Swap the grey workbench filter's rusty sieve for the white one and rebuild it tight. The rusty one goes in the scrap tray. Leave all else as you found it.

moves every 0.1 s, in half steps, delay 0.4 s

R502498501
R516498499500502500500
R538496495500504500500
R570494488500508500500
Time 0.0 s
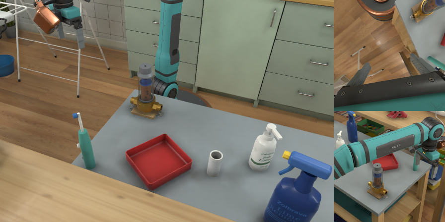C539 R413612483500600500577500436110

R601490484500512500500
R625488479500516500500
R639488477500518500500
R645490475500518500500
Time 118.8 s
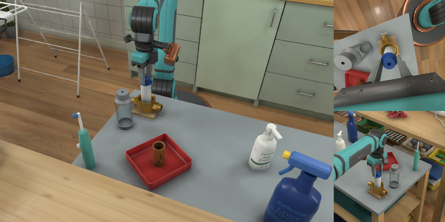C539 R480644473500600500544500590040

hold
hold
hold
hold
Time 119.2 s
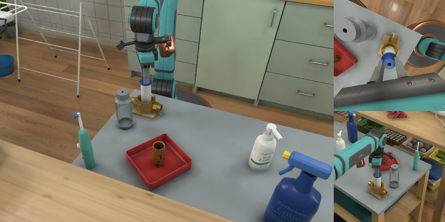C539 R480644473500600500473500596030

R501498504500546500500
R501498504500592500500
R501498504500632500500
R501498504500648500500
R501498504500652500500
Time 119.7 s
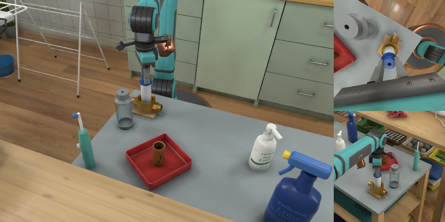C539 R480644473500600500469500595030

R501498504500654500500
R501498502502654499500
R501498502502654499500
R501498502502654499500
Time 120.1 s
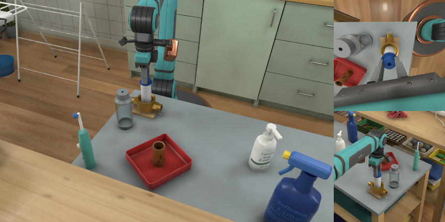C539 R480644473500600500524500597030

R501498502502654499500
R501498502502652499500
R501498502502652499500
R501498502502652499500
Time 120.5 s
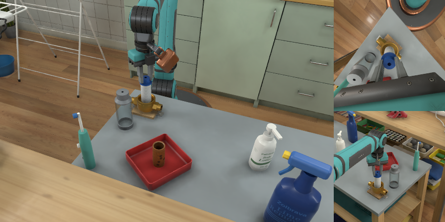C539 R480644473500600500588500548030

R501498502502648499500
R501498502498460501500
hold
hold
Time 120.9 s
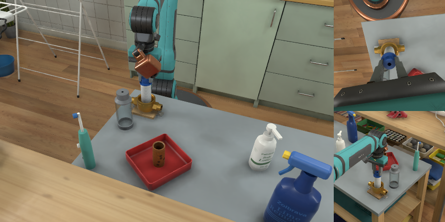C539 R480644473500600500595500469030

hold
hold
R501498502500486500500
R501498502500502500500
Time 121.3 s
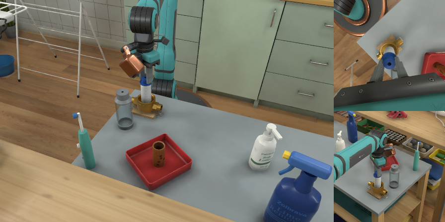C539 R480644473501600501575500434031

R501498502500510500500
R501498502500514500500
R501498502500514500500
hold
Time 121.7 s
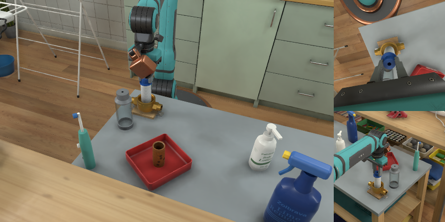C539 R480644473500600500593500463030

hold
hold
hold
R501498502500504500514
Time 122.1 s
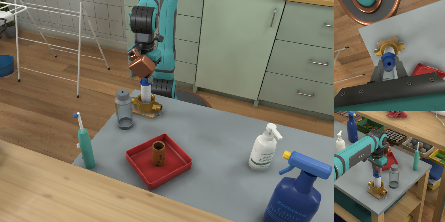C539 R480644473500600500591500459030

hold
hold
hold
R501490502500490500523
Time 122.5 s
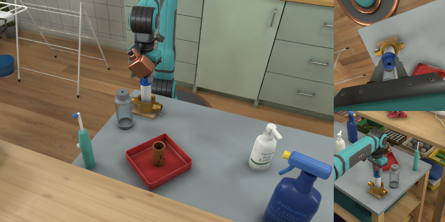C539 R480644473500600500590500457030

R501476502500472500500
R500456500500446500500
R497442497498418501500
R487438483498396501500
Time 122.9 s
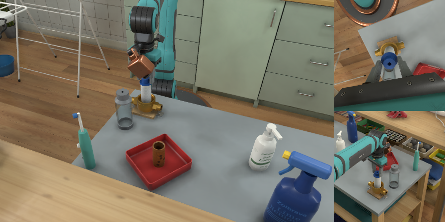C539 R480644473500600500590500456044

R472446466498384501500
R454462447500380500500
R441480432500378500500
R434494423500378500500
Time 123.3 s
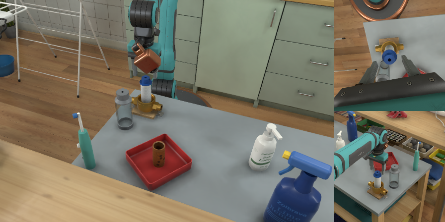C539 R479638472500600500599500485067

R434502423500376500500
R443504431500386500500
R452504443500404500500
R465504458500432500500
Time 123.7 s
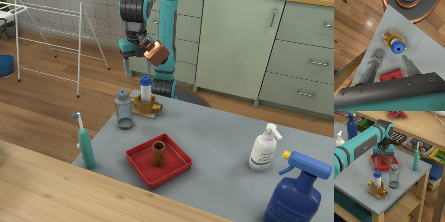C539 R474633465500600499591500540067

R475502472498460501500
R483502484
hold
hold
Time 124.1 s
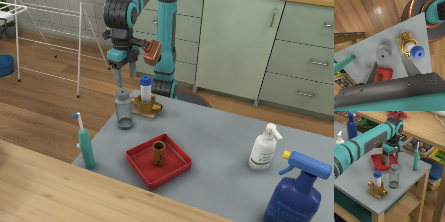C539 R464633454501600500550500586067

hold
hold
hold
hold
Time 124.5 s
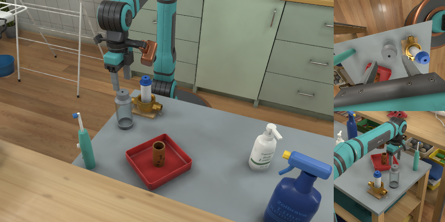C539 R461634450501600499535500594067

hold
R501518502
R501540502501500502500
R501558502
R501564504
R501554504
R501542504
R501524502
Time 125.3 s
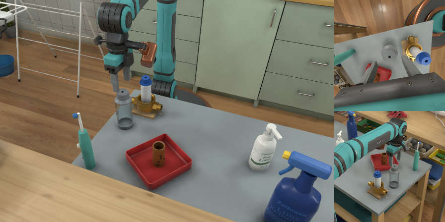C539 R461635450501600499535500594067

hold
hold
hold
R501498502500500500460
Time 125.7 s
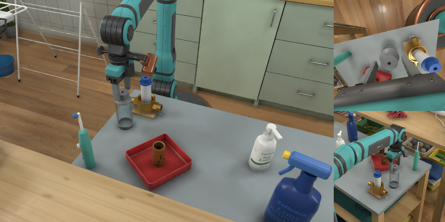C539 R461645450500600500535500594067

R501498502502500499460
R501498502500500500460
R501498502500500500460
R501498502500500500490
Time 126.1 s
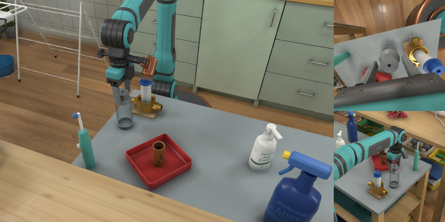C539 R461647450500600500535500594067

R501498502500500500490
R501498502500500500490
hold
hold
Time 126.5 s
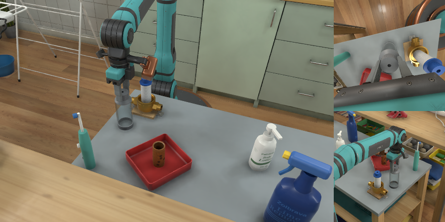C539 R461647450500600500535500594043

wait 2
R501472502500484500500
R501442502500464500500
R501402502500436500500
R501372502500414500500
R501354502500398500500
R502346506500392500500
R511348516500390500500
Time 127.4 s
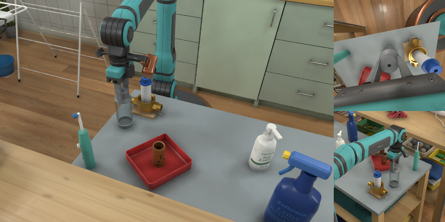C539 R461644450500600500528500596043

R523356531500388500500
R548386557500388500500
R567420583500392500500
R580454600500406500500
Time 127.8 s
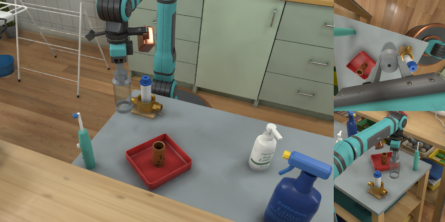C539 R461624450500600500479500598043

R584478603500424500500
R570494586500452500500
R552500564500474500500
R530500539
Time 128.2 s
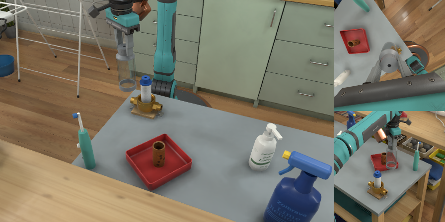C539 R465606455500600500432500574043

hold
R507498509
hold
hold
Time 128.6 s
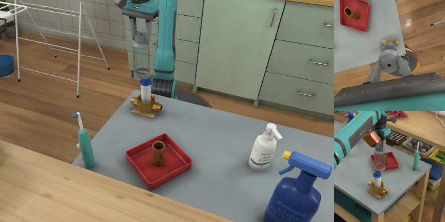C539 R478602471500600500409500541043

hold
R501514502
R501532502
R501548502
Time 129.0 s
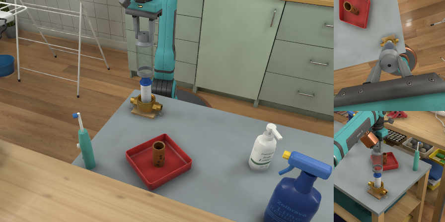C539 R480602473500600500408500539043

R501556502
R501570502
R501582504
R501590504
R503592503
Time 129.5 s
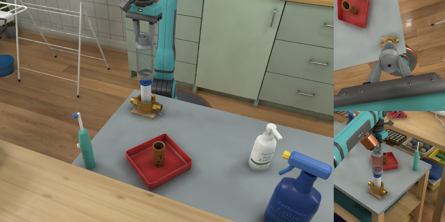C539 R480606473500600500408500539043

R502578501
R501562502
R501544502
R501530502
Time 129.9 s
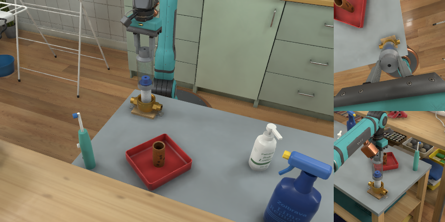C539 R480619473500600500408500539043

R501518502
hold
hold
hold
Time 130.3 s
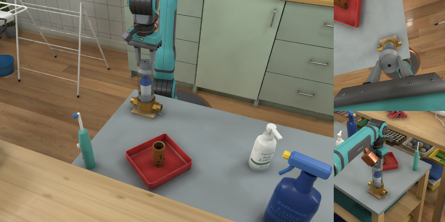C539 R480630473500600500408500539043

R501502502500546500500
R501502502500592500500
R501502502500630500500
R501502502500646500500
R501502502500652500500
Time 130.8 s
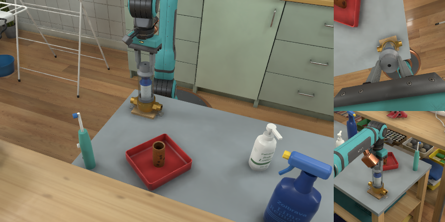C539 R480632473500600500408500539043

R501502502500654500500
R501502502500654500500
R501502502500654500500
R501502502500654500500
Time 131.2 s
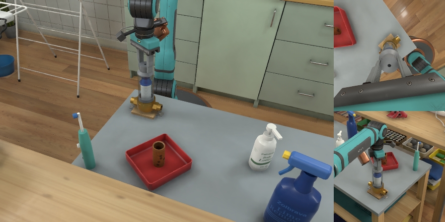C539 R480632473500600500443500582043

R501502502500654500500
R501502502500654500500
R501502502500654500500
R501502502500652500500
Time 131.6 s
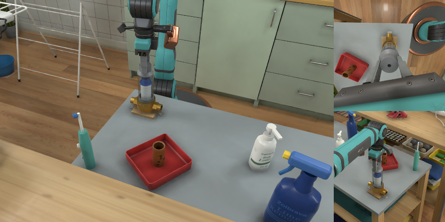C539 R480632473500600500522500597043

R501502504500652500500
R501502504500654500500
R501502502500654500500
R501502502500654500500
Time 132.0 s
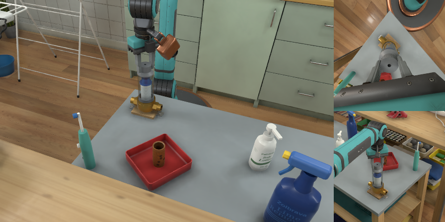C539 R480632473500600500587500549043

R501502502500654500500
R501502502500654500500
R501500502500654500500
R501500502500654500500
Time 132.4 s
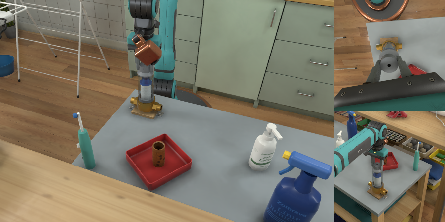C539 R480632473500600500595500470043

R501500502500654500500
R501500502500654500500
R501500502500654500500
R501500502500652500500
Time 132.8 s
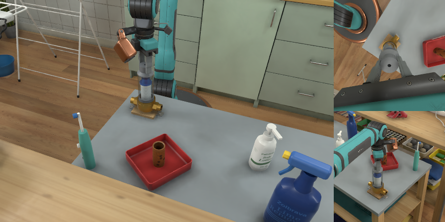C539 R480632473500600500542500409043

R501500502500652500500
R501500502500652500500
R501500502500646500511
R501500502500606500500
